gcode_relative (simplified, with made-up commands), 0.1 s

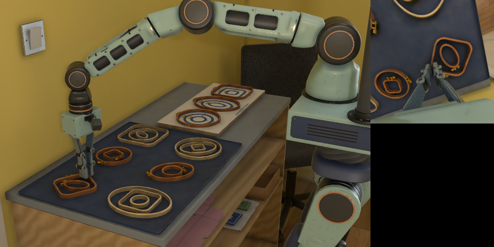R 638 278 29, 0 0 -100, 16 99 0, 8. Base. Camera -181 1297 693, 41 -83 -38, -90 -44 0

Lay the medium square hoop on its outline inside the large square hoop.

G91 G1 X0.0 Y0.0 Z7.0 A0.0 B0.0 C0.0 S0.0
